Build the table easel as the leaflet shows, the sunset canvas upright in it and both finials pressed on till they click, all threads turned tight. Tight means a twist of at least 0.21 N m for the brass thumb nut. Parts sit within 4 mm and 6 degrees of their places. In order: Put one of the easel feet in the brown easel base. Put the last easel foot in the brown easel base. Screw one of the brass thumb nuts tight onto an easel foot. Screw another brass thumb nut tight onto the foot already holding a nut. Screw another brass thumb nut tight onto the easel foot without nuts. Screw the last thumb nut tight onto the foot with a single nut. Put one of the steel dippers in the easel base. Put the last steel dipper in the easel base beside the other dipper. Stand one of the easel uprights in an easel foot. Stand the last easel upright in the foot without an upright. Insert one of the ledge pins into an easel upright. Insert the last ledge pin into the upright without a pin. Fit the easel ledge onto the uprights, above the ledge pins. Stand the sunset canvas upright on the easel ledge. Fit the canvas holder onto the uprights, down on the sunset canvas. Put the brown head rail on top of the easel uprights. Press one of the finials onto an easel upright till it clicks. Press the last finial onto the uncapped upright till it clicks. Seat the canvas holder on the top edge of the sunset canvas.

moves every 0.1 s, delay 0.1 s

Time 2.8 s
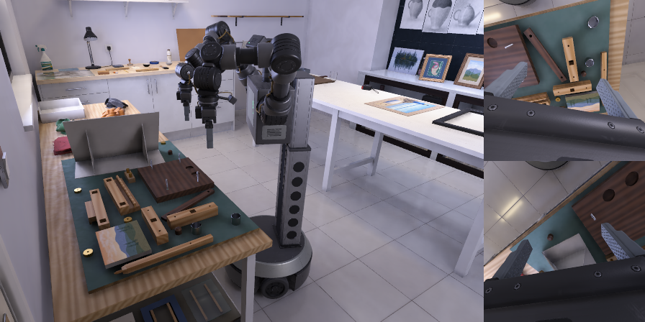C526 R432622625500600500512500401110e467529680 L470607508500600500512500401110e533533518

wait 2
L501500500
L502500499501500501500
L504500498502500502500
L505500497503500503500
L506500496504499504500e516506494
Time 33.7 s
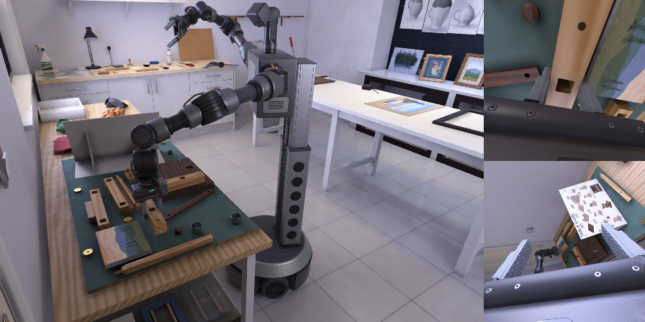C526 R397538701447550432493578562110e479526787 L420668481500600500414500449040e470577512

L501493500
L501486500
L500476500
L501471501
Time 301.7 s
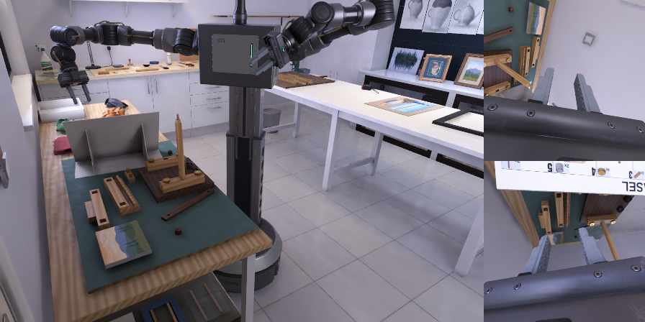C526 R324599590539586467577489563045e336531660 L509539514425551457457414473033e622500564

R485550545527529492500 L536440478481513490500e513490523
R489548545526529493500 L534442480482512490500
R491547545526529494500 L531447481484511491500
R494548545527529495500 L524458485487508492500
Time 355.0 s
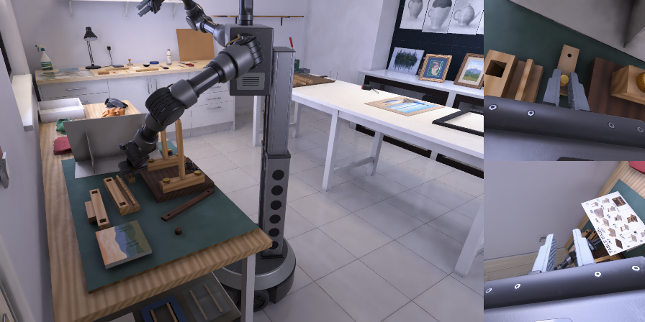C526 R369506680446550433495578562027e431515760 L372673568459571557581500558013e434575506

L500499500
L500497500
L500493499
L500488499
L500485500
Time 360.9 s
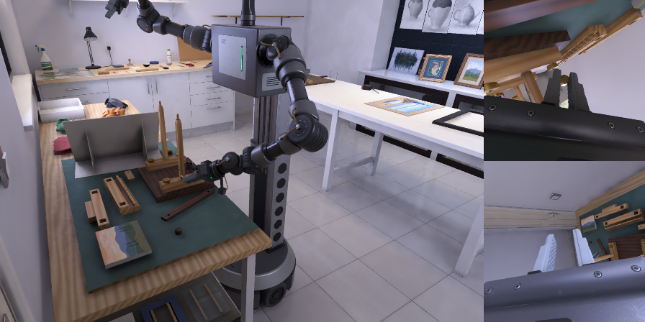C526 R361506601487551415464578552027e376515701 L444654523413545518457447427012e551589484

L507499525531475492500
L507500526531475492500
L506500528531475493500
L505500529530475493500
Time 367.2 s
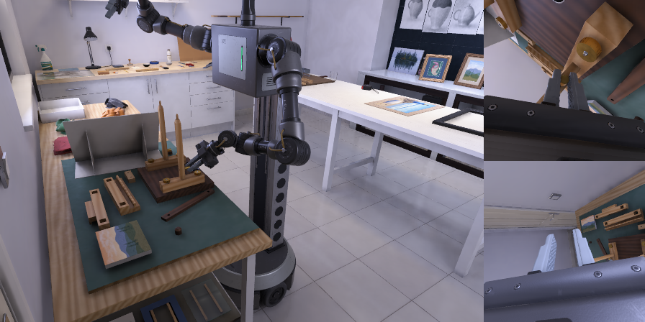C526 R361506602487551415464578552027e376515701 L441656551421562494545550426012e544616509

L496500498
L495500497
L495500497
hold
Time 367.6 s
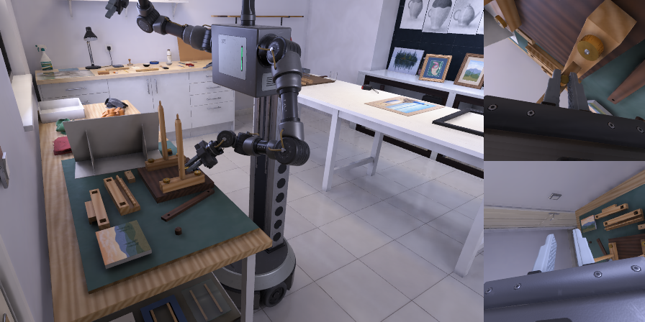C526 R361506602487551415464578552027e376515701 L440656550421562494545550426012e543615508

L500500500
hold
hold
hold
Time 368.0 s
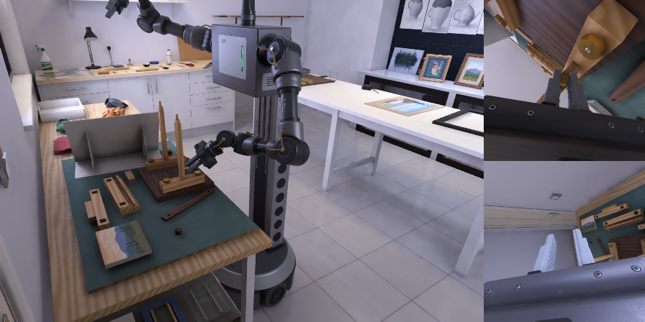C526 R361506602487551415464578552027e376515701 L440656550421562494545550426012e543615508

hold
hold
L500500500500500500516
hold
hold
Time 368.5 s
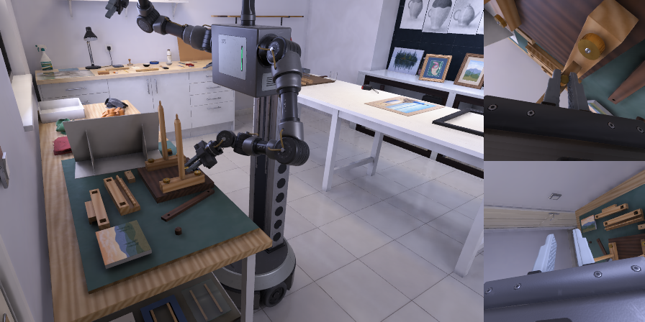C526 R361506601487551415464578552027e376515701 L440656550421562494545550426015e543615508

hold
L501499500
L505496500
L510493500
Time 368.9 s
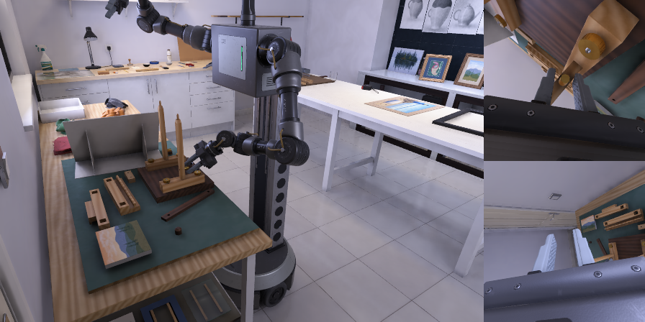C526 R361506601487551415464578552027e376515701 L440655550421562494545550426028e543615508

L517487501
L522483502
L522483502
L517488501
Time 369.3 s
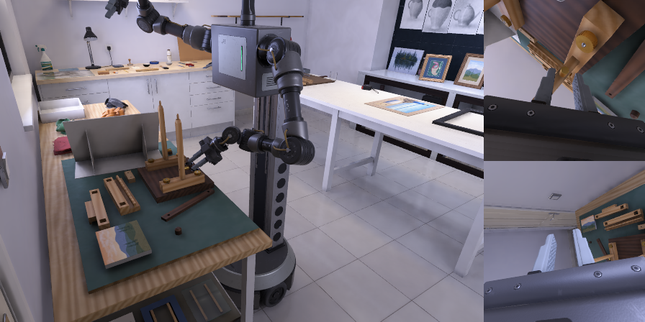C526 R361506601487551415464578552027e376515701 L446650550422562494545550426028e548615508

L509494501
hold
hold
hold
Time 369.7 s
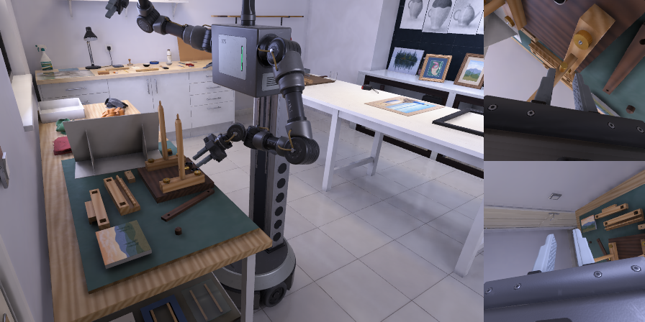C526 R361506601487551415464578552027e376515701 L450648551422562494545550426028e552615510

hold
L500499500
L500499498500500500540
L502500491498502498540
L504501481495505495540
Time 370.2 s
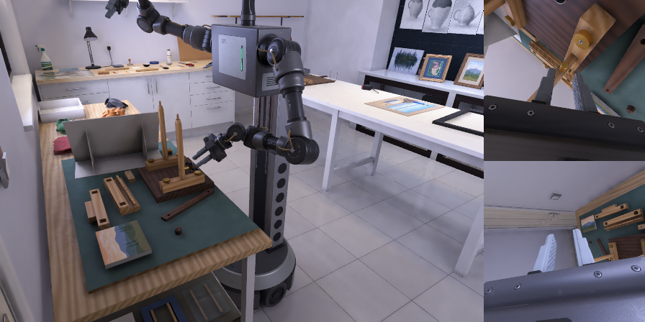C526 R361506602487551415464578552027e376515701 L450648550422562494545550426030e552614508

L507502466492509491540
L510502452489512487540
L513503443488514485536e480420431
L515504441488514483500
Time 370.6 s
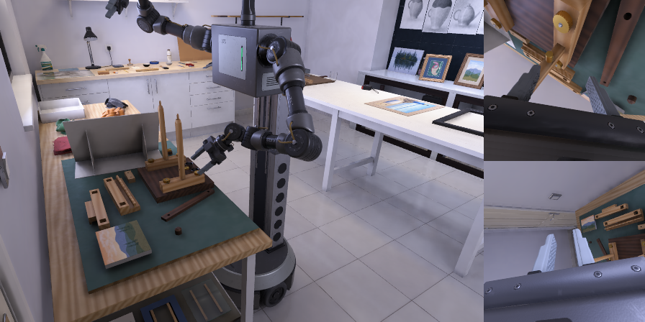C526 R361506602487551415464578552027e376515701 L451648540427568495541538417080e550601493

L517504440488515482500
L518503435488517481500
L519503431488520480500
L518504429489521479500
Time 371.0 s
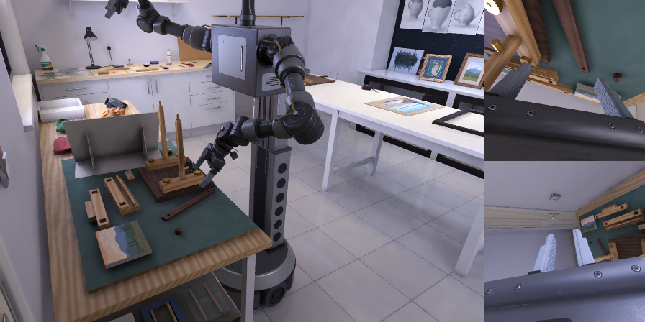C526 R361506602487551415464578552027e376515701 L458650514444583496527514405102e545572474

L511506431490523479500e483468489
L497511440491524479500e464479493
L479516452492525479500
L461521467494524480500
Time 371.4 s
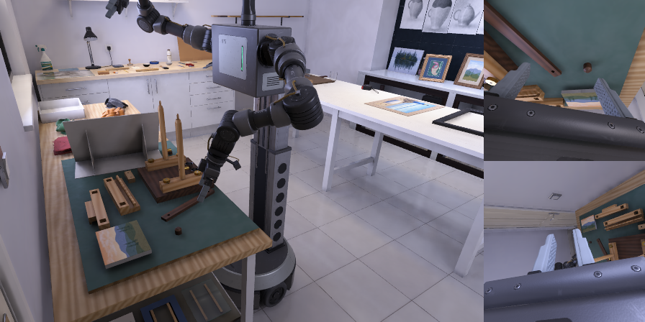C526 R362506601487551415464577552027e376515701 L460653490467594498498498400102e534563471

L448524476495524480500
L444526482497523481500
L449523486498521484500e403500537
L461517490499516488500e422499538
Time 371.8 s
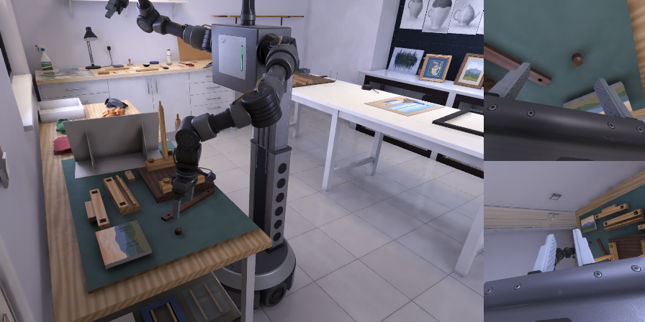C526 R361506601487551415464578552027e376515701 L442662480491600501467498405102e499565480

L475509493498511493500e446498529
L488503497499505496500
hold
hold
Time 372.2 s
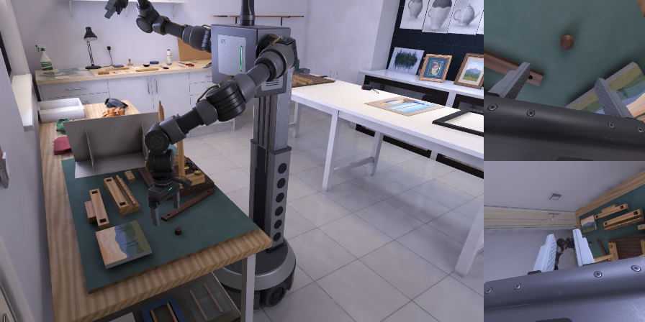C526 R361506602487551415464578552027e376515701 L433665478500600501456501410102e484564488

hold
L500501500
hold
hold
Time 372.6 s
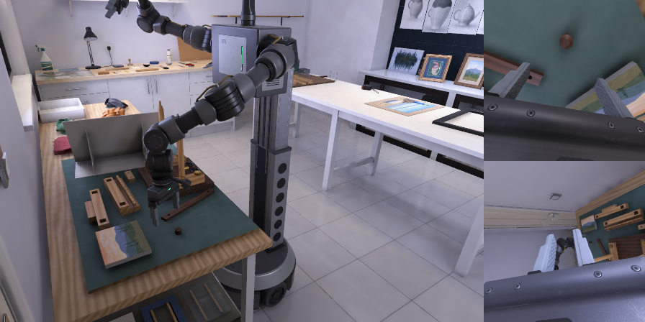C526 R361506601487551415464577552027e376515701 L433666478500600500456500410102e484564488

L499501501
hold
hold
hold
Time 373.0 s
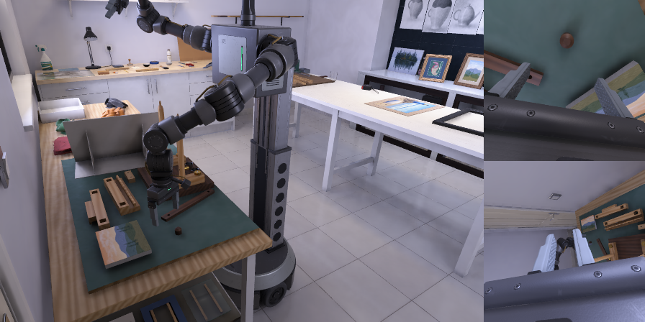C526 R361506601487551415464578552027e376515701 L433666478500600500455500410102e484565489

hold
B500500494
B500500482
B500500467
R499500504 L499499502 B500500453
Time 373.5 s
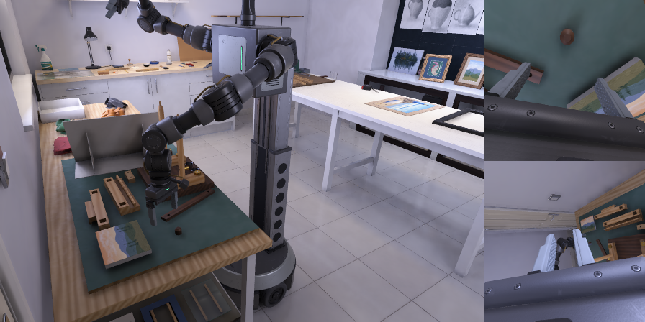C526 R361506604485551415465577553027e377515704 L430666479500600501454500411102e481565489

B500500441
L498499503 B500500432
L499499502 B500500426
R501499501 B500500424
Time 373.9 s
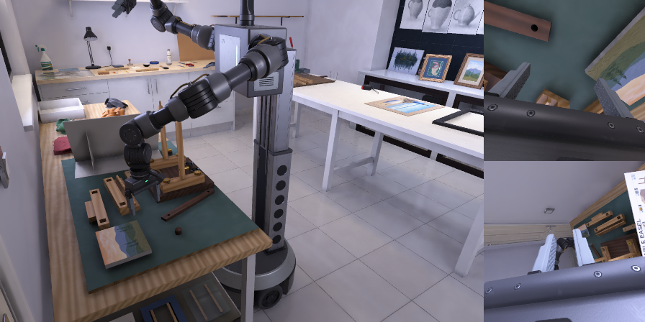C526 R359506630472551419474578558027e392515725 L407666495500600501440500420102e460565496

B500500425
B500500430
R501500499 B500500437
B500500448
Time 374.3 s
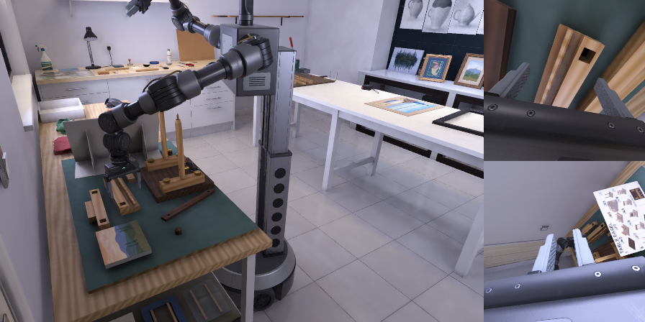C526 R363506663455551426487578562027e416515749 L382666521500600500424500435102e433565511

B500500461
R500499497 L501500498 B500500475
R500499496 L501500497
R500499495 L501500496
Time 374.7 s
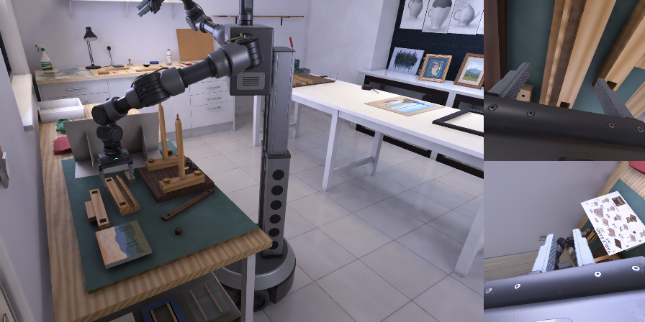C526 R369506682446551433494578563027e432515760 L370666539500600500417500445102e419565522

hold
hold
R500500501 L500500501
hold
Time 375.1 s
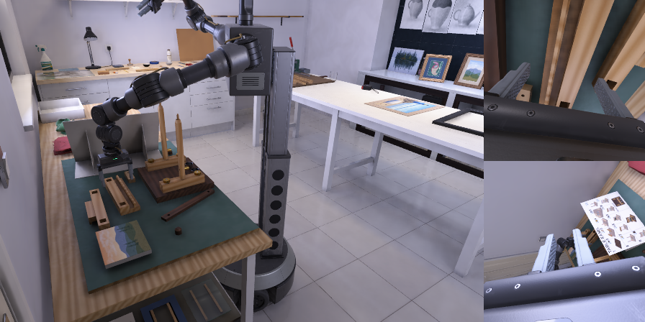C526 R369506680446551433494577563027e431515760 L370666537500600500417500444102e420565521

hold
hold
R500500499
hold
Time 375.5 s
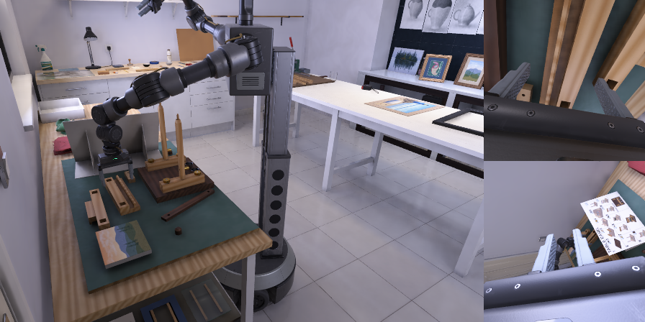C526 R369506681446551433494578563027e431515760 L370666538500600500417500444102e420565521

hold
hold
L500503500
L500506500
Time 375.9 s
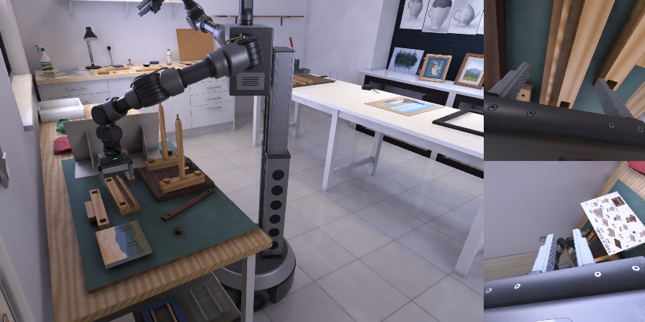C526 R369506681446551433494578563027e431515760 L370666538500600500417500444102e420565522

L500509500
L499508500
L499505500
hold
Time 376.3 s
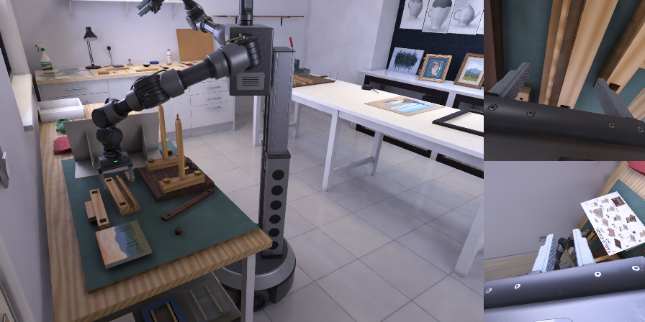C526 R369506680446551433494578563027e431515760 L370669537500600500417501444102e420567523

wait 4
L500500499
hold
hold
L500501500500501500500
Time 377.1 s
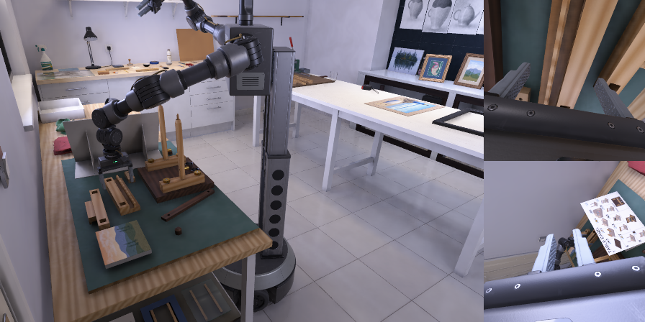C526 R369506680446551433494578563027e431515760 L370669537500600500417500444102e420567523

L500504500
L500509500
L500512499499500500500
L500515499
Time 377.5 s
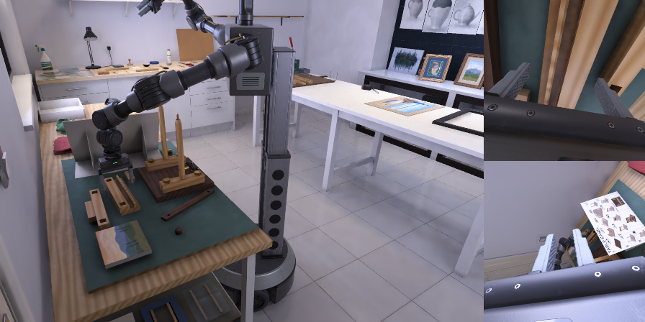C526 R369506680446551433494578563027e431515760 L370672537500600500416500445102e419569525

L500516499
L500516500500501501500
L500515500
L500512500
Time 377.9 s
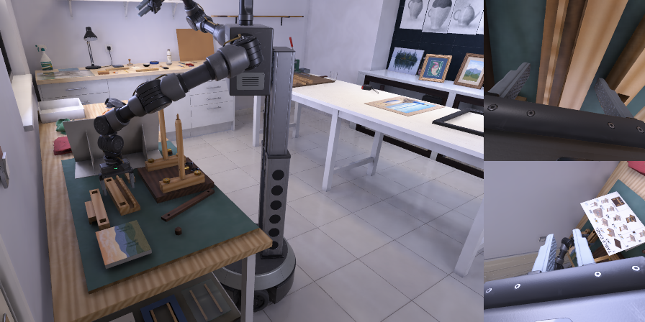C526 R369506681446551433494578563027e431515760 L370678537500600500416500446102e420573529

L500508500500500500500
L500504500
hold
hold
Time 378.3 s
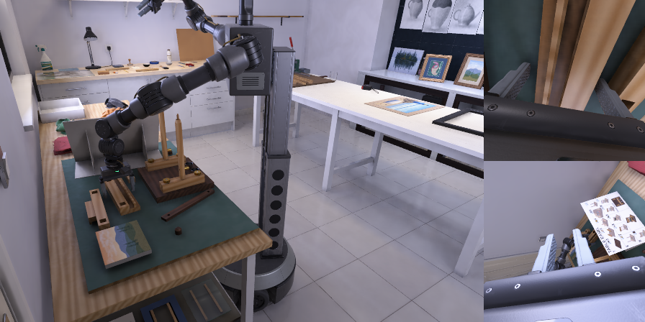C526 R369506680446551433494578563027e431515760 L370680537500600500416500446102e420575531

L500500500500500500460
L500500500500500500460
L500500500500500500460
L501500500500500500460
L500500500500500500460
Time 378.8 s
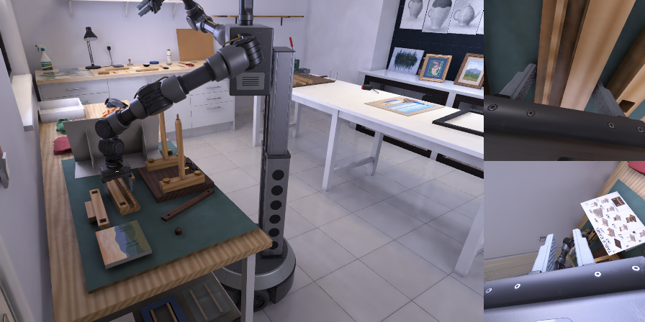C526 R369506680446551433494578563027e431515760 L370680537500600500416500446078e420575531

L500500500500500500490
L500499500500500500490
L500494500500500500490
L500488500
L500478499
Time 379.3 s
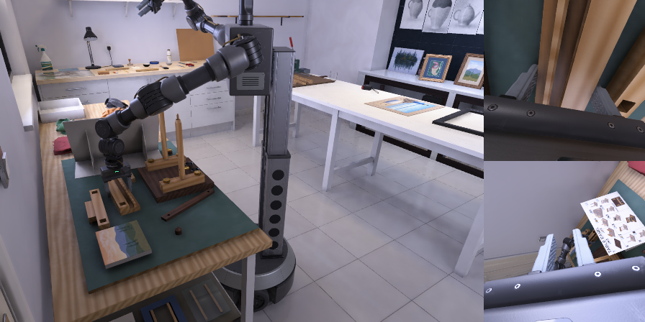C526 R369506680446551433494578563027e431515760 L370679537500600500416500446076e420574530

L501473500
L501473500
L500479500
L500488500
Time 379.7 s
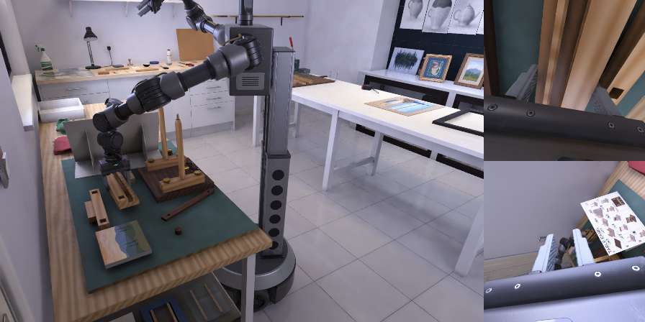C526 R369506680446551433494578563027e431515760 L370671537500600500416500446076e420568523

hold
hold
hold
hold
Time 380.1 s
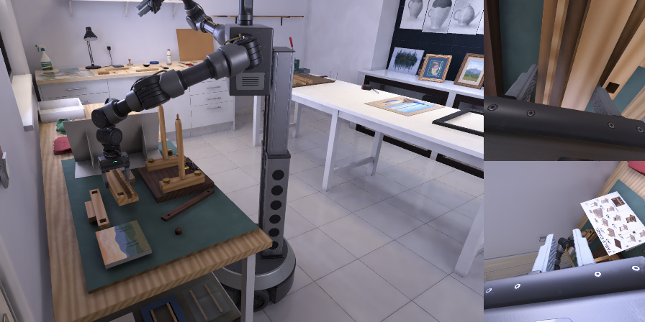C526 R369506680446551433494578563027e431515760 L370669537500600500416500446076e420567523

hold
L504492504499501500500
L509485510499503500500
L515472519499505500500
L521463525500508499500e503477481
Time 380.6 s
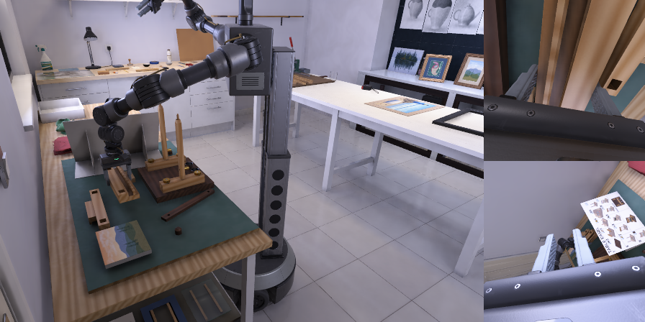C526 R369506680446551433494578563027e431515760 L372666539500600499415499448076e420566521

L525455531500509499500e500471484
L528453533499510499500e499472489
L528452534499509499500e496468495
L528452534500508499500e492458502
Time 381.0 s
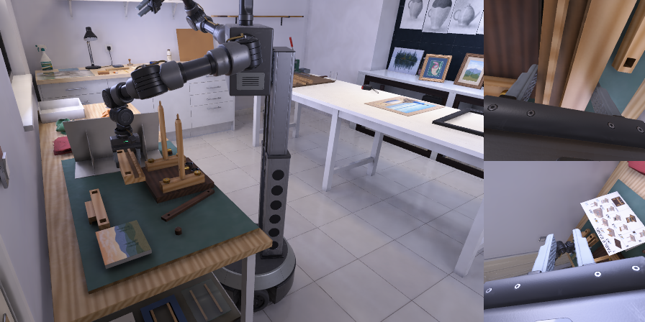C526 R369506680446551433494578563027e431515760 L382648552500600498409499459076e421554514

L527454533500506499500e491454506
L526457530e491453509
L521466524e494465510
Re500499500 L515475516500501499500e496477508
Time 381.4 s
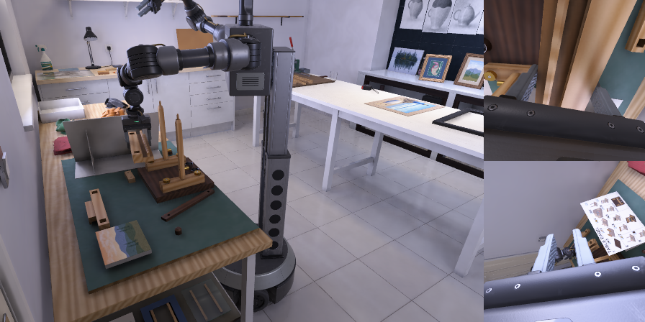C526 R369506680446551433494578563027e431515760 L390634563500600498407499464076e418541516

Re501500501 L508487508e498490505
hold
hold
hold
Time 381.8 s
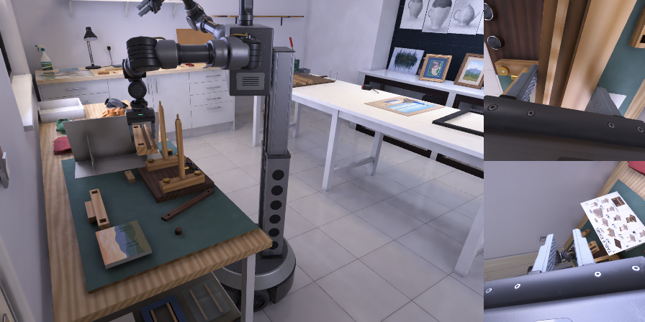C526 R369506680446551433494578563027e431515760 L393629566501600498407500464076e417535518

hold
hold
L501498501
L501498501
